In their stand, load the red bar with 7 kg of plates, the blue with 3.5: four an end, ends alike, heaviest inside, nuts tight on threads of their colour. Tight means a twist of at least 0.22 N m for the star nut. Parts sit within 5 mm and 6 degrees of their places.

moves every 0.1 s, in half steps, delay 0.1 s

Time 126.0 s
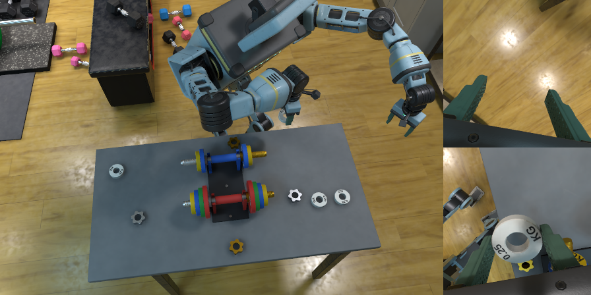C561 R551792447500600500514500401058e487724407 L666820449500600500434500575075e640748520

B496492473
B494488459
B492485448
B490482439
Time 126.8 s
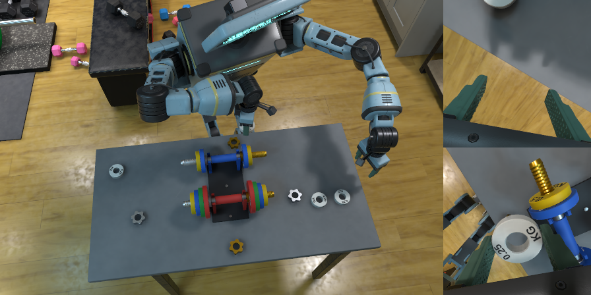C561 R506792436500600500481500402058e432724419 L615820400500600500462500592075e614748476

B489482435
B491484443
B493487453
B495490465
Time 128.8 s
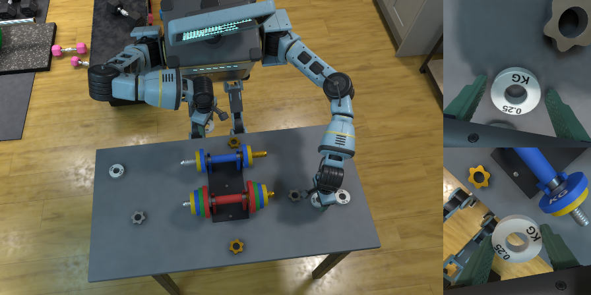C561 R476792437500600500460500408058e400724436 L581837380500600500482500598075e593759453

hold
L500500500500500500460
L500500500500500500460
L500500500500500500460
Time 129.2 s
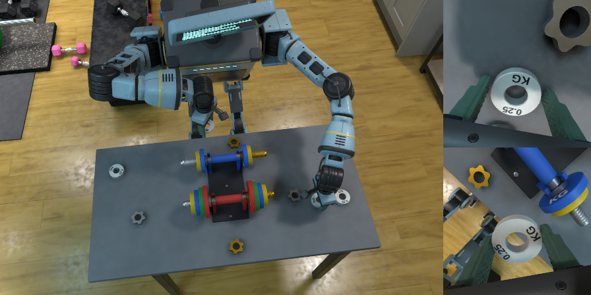C561 R476792437500600500460500408058e400724436 L581838380500600500482500598060e593759453

L500500500500500500490
L500500500500500500490
L500500500500500500490
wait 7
L502500502
hold
hold
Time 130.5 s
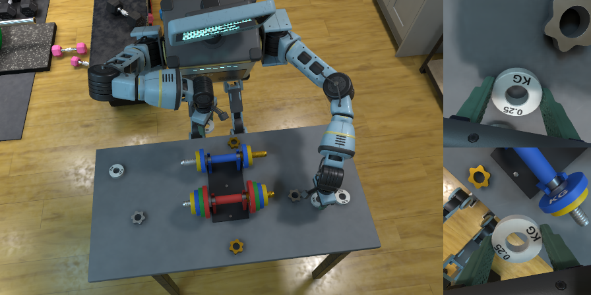C561 R476792437500600500460500408058e400724436 L581838380500600500482500598058e594759453

hold
R495496495499498494500 L500482500
R486494488498496486500 L498466502500500502500
R476492483497494477500 L482460512498500516500
R473490478496492471500 L468466526496500528500
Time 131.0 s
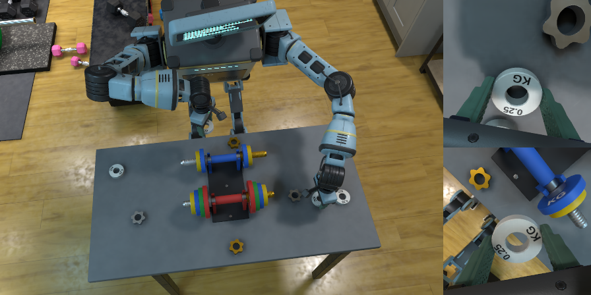C561 R475791435505600499462501408058e396726436 L582834380499600500482500598058e594757454

R471494476494492467500 L465472532495500534500
R471496474495492465500 L463480533495502538500
R471500474495490465500 L461488535495502538500
R471504476495490465500 L461488533495502538500
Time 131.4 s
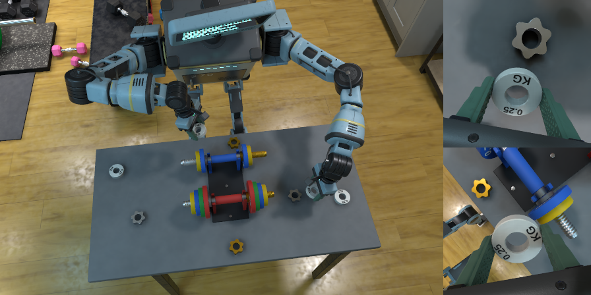C561 R468790429533594496469507405058e371738443 L573828388472596496483499599058e606758464

R473506478497490465500 L463488533495502538500
R473508478497490465500 L465488534495500538500
R475512478495492463500e439554548 L465488536495500538500e531518539
R475514478495492463500 L463488535495502536500
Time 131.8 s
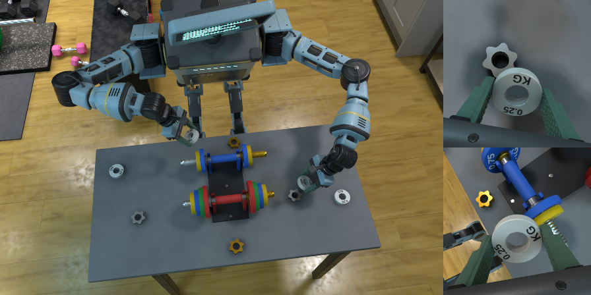C561 R462791425554584497478510403058e359749450 L566826394450586493484498599058e612762471

R474516480495490465500 L463486535495502536500
R476518483495490465500 L465486534493502537500
R478522483495490465500 L467486534495502538500
R476524483495490465500 L467484534495502538500
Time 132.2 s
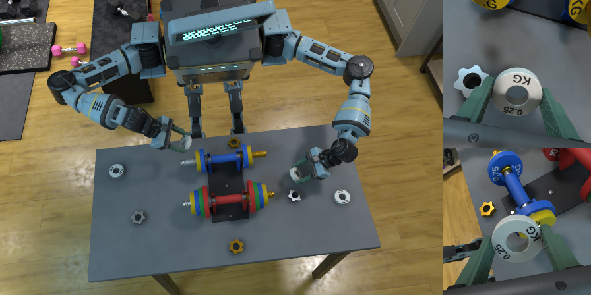C561 R457795420575566498488511401058e349760460 L558823402428569490486499599058e617767480

R476526483495490465500 L467484534495500536500
R476528483495490463500 L467486536495500536500
R478530485495490463500 L467484536495502538500
R478532485495492465500 L467484534495502538500
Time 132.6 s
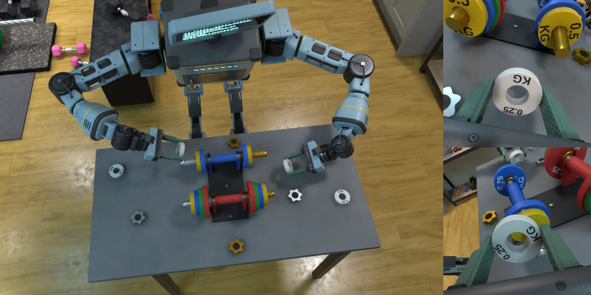C561 R451802416592540503499509400058e345772467 L550819410410543488487499599058e621774488

R478534487493492465500 L467484534495502538500
R480536487493490465500 L465484536495502536500
R484538488495490465500 L461486535495502536500e500522512
R491538489495492465500 L459490531495502534500e497524506
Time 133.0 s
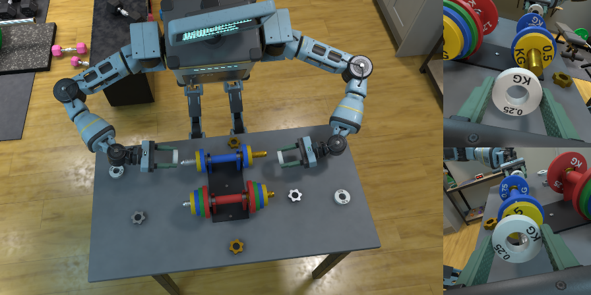C561 R446810412599515508507504400058e347782466 L542816418402516488488499599058e622780492

R507530495495494475500 L463498521497502524500e494524497
R520520501498496488500e519522480 L468504510498500514500e493518491
R516508502 L479502503
hold
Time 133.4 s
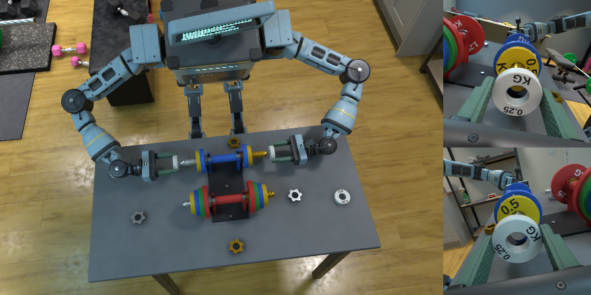C561 R448816411599500512512500401058e351788463 L535816421401500489489500599058e620784491

R500500500
hold
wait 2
R502498502
hold
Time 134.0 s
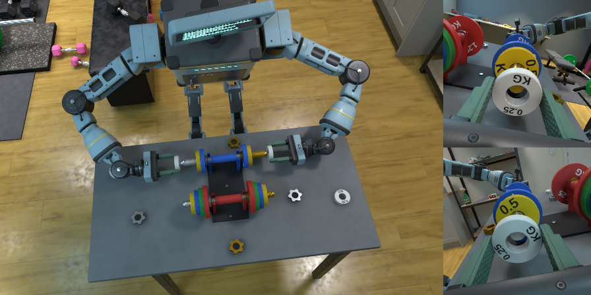C561 R448816411599500512512500401058e351788463 L535816421401500488488499599058e620784491

R502500500
hold
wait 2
R508498501 L492500499
R516500500 L482500498
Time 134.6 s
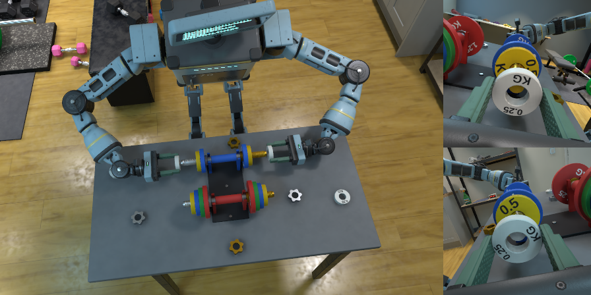C561 R448816411599500512512500401058e351788463 L535816421401500488488499599058e620784491

R528500502 L472500496
R536498505 L464498495
R550498507 L448498495
R559498508 L438498494
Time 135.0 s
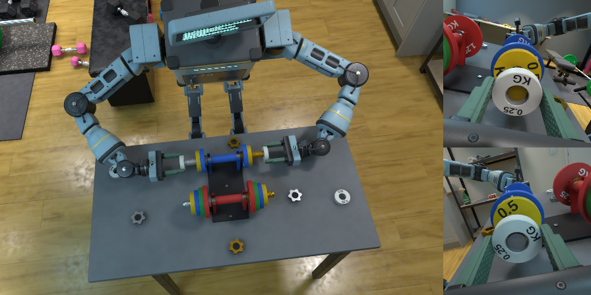C561 R454816412599500512512500401058e353790461 L529816421401500488488499599058e619785489

R550498507 L448500493
R532498504 L466498497
R514500502 L484498500498500500500
hold
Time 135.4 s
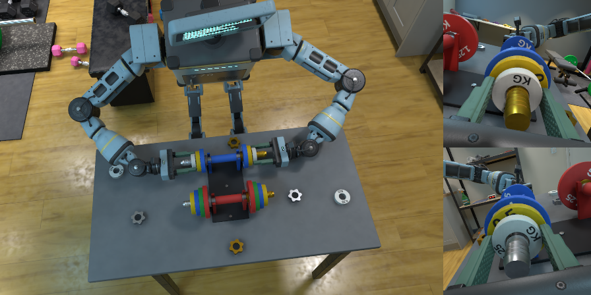C561 R464816413599500512512500401058e357793457 L518816419401500488488499599058e616788484

hold
R502500502500500500515 L498500500500500500515
hold
hold
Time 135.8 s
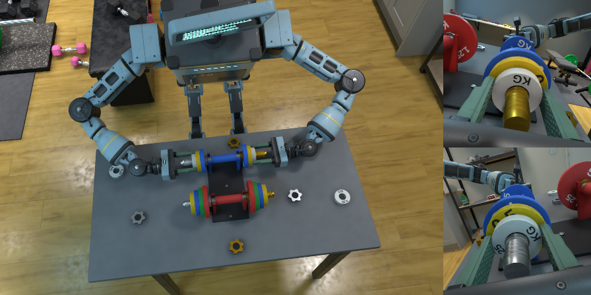C561 R465816413599500511511500401062e357793457 L518816419401500489489500599058e616788484

hold
R490500499 L508502501
R472500496e489486507 L526502504
R454502496497498508500 L548502501501502492500
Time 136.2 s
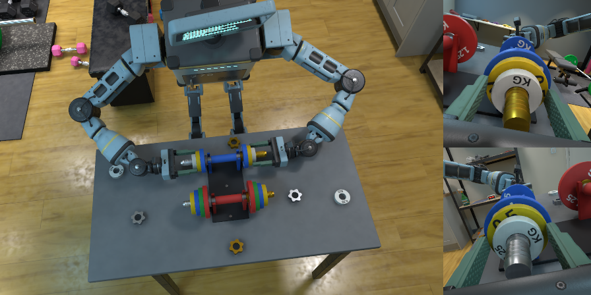C561 R463816413599500511511500401073e356792458 L519816420401500489489500599073e617788485

R439502500493496521500 L570502493501504480500e518456515
R433504501492494531500 L578504489500504470503
R437504503489494535500 L575504484499504464500
R443504504489492535503 L571506484499504464500
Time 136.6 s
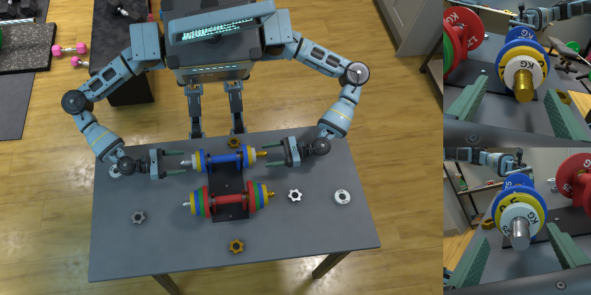C561 R452816413598514513514498401073e351784461 L532816418401514490491501600074e619781487

R445504505489492535500 L569506483501504464500
R445504503489494535500 L567506481501504462500
R445504503489494535500 L567504481501504462500
R445502505489492537500 L567502479499504464500e499466492
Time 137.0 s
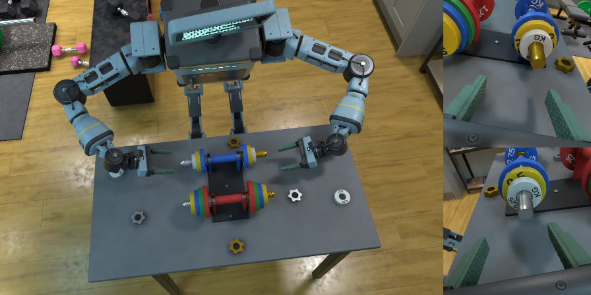C561 R440817414590541516520494402076e347776466 L547818415409541493494504600076e621773488

R447502503491492535500 L566504479499504464500e496466485
R445502503491494535500 L566502479501506462500
R443502502489494535500 L566502479501506462500
R443500502489492535500 L566502477499504464500
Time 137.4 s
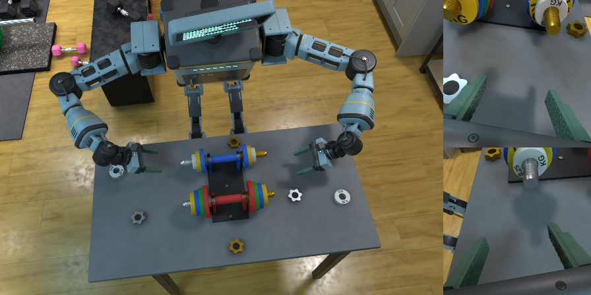C561 R428818415575564516527493404076e344771469 L562818410424565496499505600076e620766486

R443500502489492535500 L566502475499504464500
R443500502489492535500 L562500472501504464500
R443500502489494535500 L560498472501504462500
R443498502489494535500 L559498470499504462500
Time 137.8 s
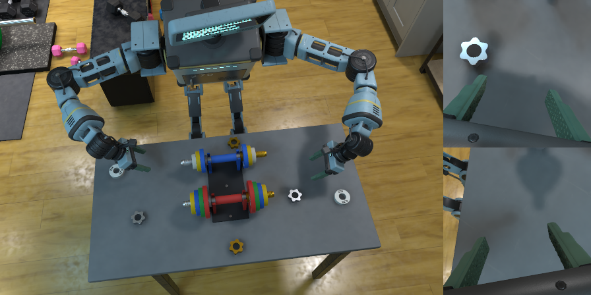C561 R413818415551585513534493406076e342767473 L578819404447585499504504600076e617760479

R441498502489492537500e497486506 L559498466499504462500e479472465
R441498500489492537500e497484506 L556496461499504464500
R441498500489494535500 L550494456501506464500
R441500502491494535500 L543496451501506464500
